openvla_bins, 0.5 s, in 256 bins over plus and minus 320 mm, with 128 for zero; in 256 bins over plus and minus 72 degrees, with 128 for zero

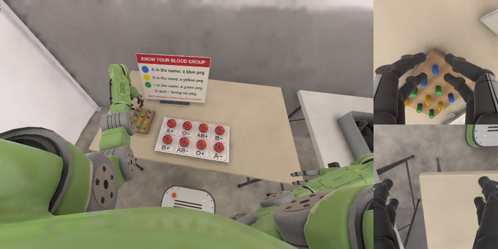R 558 255 610, 0 50 87, -99 -14 8, 126, tips 18 -74 147, 18 74 147, -18 74 147, -18 -74 147. L -326 -123 881, 0 50 87, 90 -38 22, 27, tips 18 20 147, 18 -22 147, -18 -22 147, -18 22 147. Base. Camera 765, 0 -50 -87

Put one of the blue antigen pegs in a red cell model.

128 128 128 128 128 128 255 128 128 128 128 128 128 128 128 128 128 128 128 128 133 136 128 128 128 48 128 128 128 128 128 128 128 128 128 128 128 128 128 128 128
